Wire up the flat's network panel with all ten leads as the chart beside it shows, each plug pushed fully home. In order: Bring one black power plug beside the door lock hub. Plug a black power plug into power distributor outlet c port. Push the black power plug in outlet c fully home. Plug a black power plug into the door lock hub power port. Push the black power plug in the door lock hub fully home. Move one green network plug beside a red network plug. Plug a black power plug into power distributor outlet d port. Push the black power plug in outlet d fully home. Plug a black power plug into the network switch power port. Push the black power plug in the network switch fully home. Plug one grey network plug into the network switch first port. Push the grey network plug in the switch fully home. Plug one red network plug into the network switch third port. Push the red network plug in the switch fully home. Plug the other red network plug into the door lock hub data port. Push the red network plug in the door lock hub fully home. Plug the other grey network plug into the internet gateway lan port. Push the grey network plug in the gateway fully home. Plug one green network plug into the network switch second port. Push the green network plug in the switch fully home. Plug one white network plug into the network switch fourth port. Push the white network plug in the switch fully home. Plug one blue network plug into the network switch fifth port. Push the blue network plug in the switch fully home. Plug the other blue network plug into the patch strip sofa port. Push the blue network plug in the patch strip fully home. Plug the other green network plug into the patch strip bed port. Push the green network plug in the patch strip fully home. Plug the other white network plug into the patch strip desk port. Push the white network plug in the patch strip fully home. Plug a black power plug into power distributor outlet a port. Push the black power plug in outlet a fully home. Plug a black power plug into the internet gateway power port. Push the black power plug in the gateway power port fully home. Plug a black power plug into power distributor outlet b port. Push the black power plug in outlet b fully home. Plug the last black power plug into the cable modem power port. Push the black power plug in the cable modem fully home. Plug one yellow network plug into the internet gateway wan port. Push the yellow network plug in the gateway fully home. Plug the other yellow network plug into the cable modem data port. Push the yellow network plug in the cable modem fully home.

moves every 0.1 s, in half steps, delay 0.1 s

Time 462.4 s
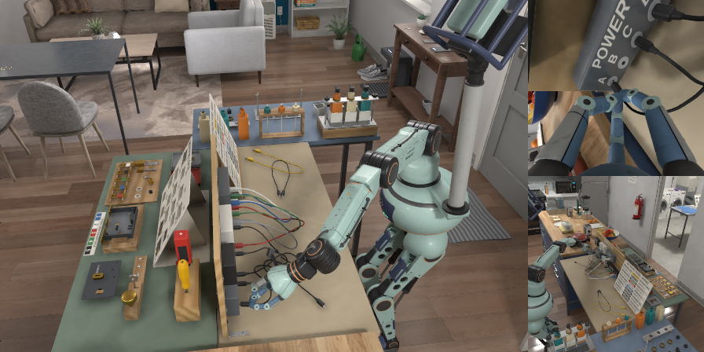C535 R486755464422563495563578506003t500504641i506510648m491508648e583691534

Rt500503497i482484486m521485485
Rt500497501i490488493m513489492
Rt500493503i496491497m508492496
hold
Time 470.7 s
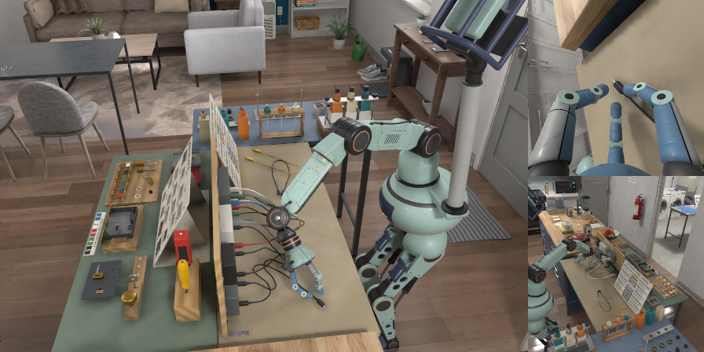C535 R534767482545568442458573554026t500479647i518510646m482511647e565675560

R503506494
R508512489
R510518488500502500500
R510518488
R508516489
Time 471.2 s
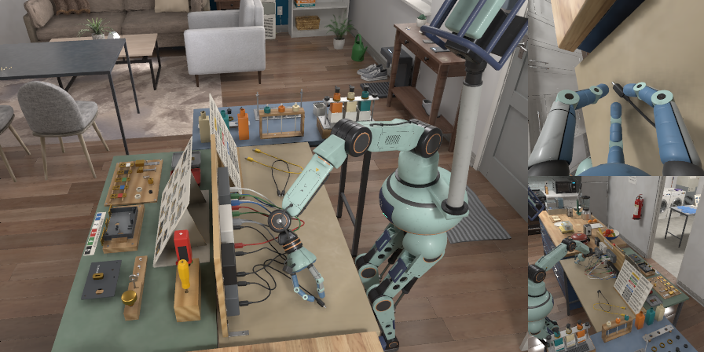C535 R536769479544568442458573554026t500479647i518510646m482511647e566677558

R505516493
R505514497500502500500
R503508496
R502506498
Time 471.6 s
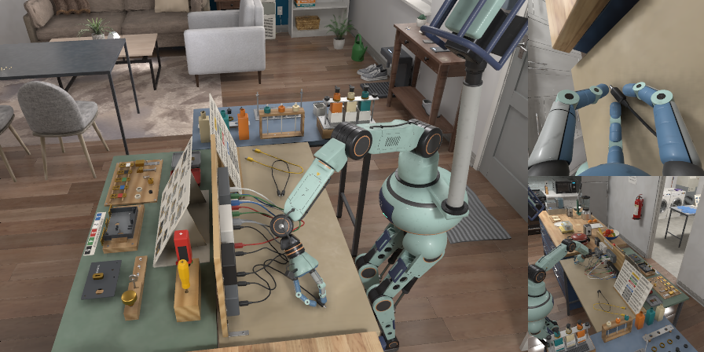C535 R537772478544568441459573554025t500479647i518509646m482509646e566678557

R502506498i500502501
hold
Rt500506500i496501501m503501501
Ri496500501m503500501
Rt500506500i496500501m503500501
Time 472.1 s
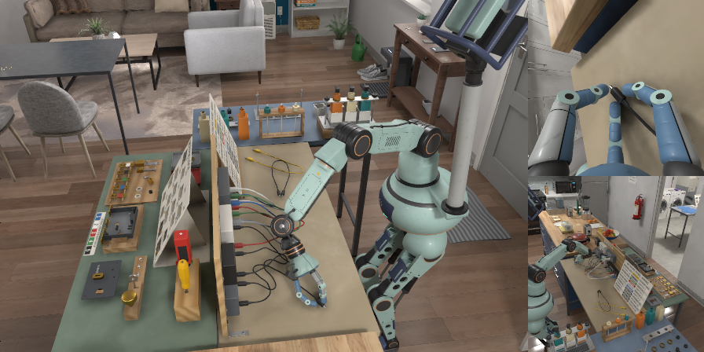C535 R537772478544568441459573554022t500480647i517508646m483508646e566678557

R500504498t500506500i496499501m504500501
Rt500505500i495499501m504500501
Rt500506500i499502500m500502501
Rt500506500
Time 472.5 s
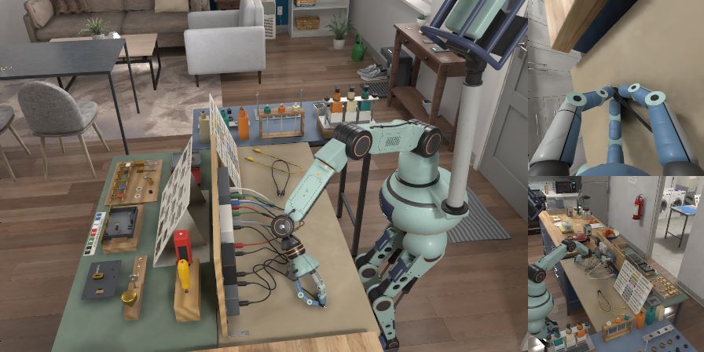C535 R537772478544568441459573555011t500488647i513505647m487505647e566678557

Rt500501499i496500499m503501499
Rt500504497i491497497m508498497
Rt500505497i489495496m510496496
Rt500506497i489496495m510496496
Rt500506497i488496494m511496495
Rt500507496i487495493m512496494
Rt500508496i486495493m513495493
Ri485494492m514495492
hold
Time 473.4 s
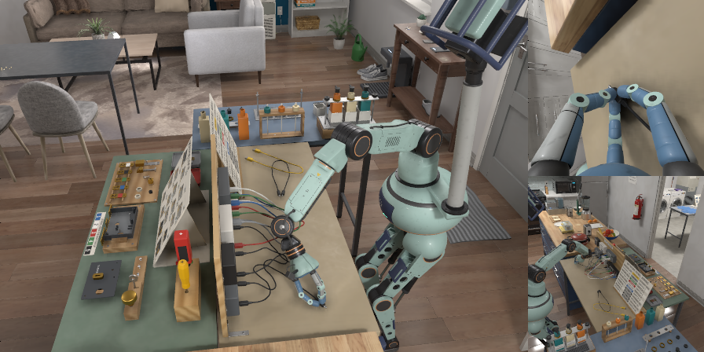C535 R537773478544568441459573554006t500492646i512504647m488504646e566678557

R500500500i486495492m513496493
R500496500
R500490500
R500484500
R500476500t500505497i487496493m513496494
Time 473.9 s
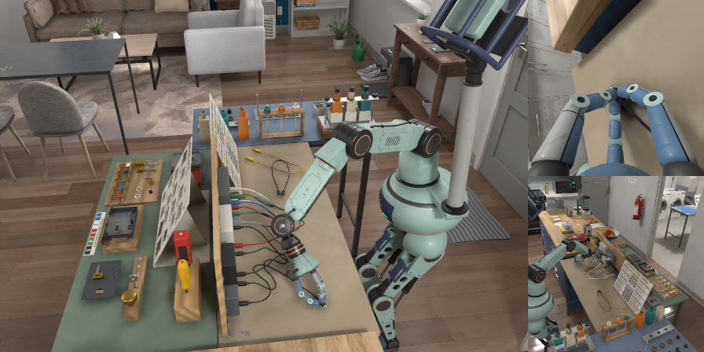C535 R537771478544568441459573555006t500493645i511504647m488505646e566677557

R500470500
R500466502
R498462502500502502500t500504498i486495493m514496493
R495448507498516500500
